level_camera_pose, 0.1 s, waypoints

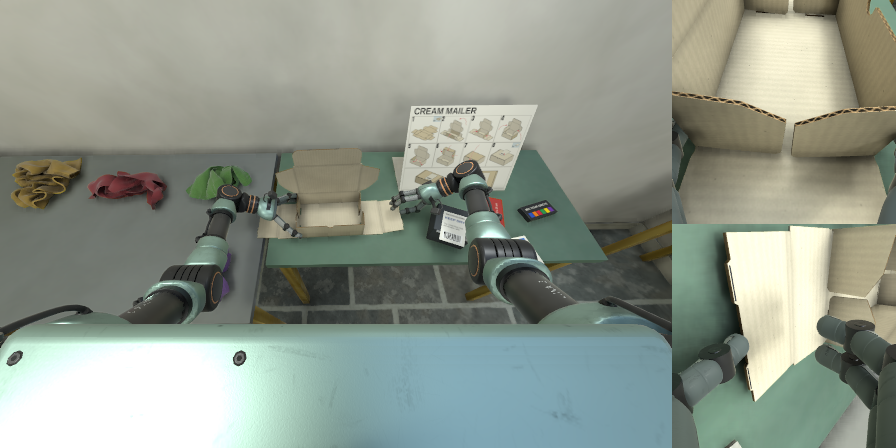R 223 666 447, -74 67 -4, -67 -74 -4, 48, tips 0 -34 145, 12 31 147, -12 30 147. L -129 677 426, 88 47 6, 6 0 -100, 126, tips 0 84 140, 12 -77 144, -12 -76 145. Base. Head 0 60. Camera 711, 0 87 50, 100 0 0
R556666362426567496433426496048t500500500i500500500m500500500 L468669357588547506506500400126t500500500i500500500m500500500 B500500500 E500500

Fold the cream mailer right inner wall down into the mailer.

R549658361426567496433426496045t500503501 L468670357588547506507500400126t500494503i500500501m500504502
